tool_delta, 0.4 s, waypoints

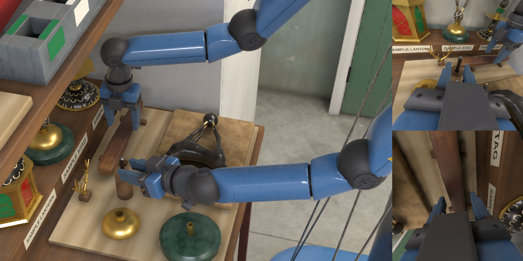R -186 1052 1162, 0 100 0, -97 0 24, 60. L -149 1001 941, -78 34 53, 56 0 83, 30. Base. Camera 1118, 0 68 73, 100 -1 0

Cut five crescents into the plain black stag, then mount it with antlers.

R500501533499500500500 L499500529500500500500 B501499500
